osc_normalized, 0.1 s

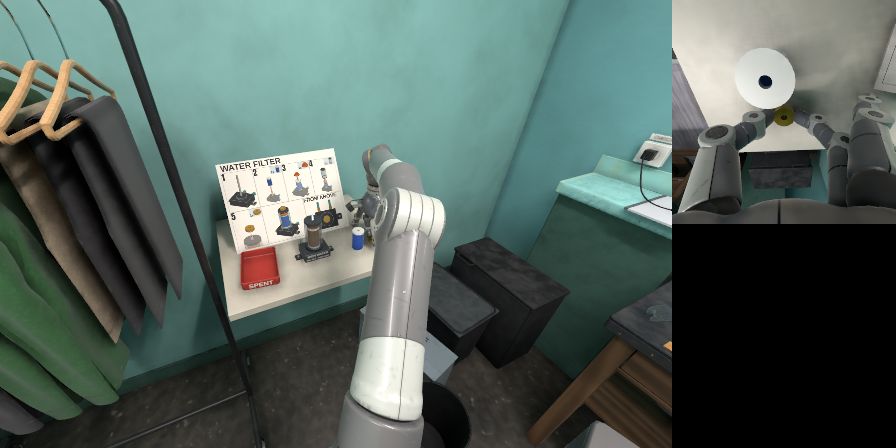R 522 -512 26, 0 0 -100, 92 -39 0, 24, tips 0 -25 176, 30 102 174, 0 23 178, -30 107 171. Base. Head -41 33. Camera 7 99 600, 63 -54 -55, -65 -76 0

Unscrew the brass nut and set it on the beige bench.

[0.000, 0.000, 0.000, 0.000, 0.000, 0.000, 0.69, 0.000, -0.019, 0.007, 0.000, 0.000, 0.000, 0.000, 0.025, 0.006, 0.000, 0.000, 0.000, 0.000, 0.000, 0.000, 0.000, 0.000]
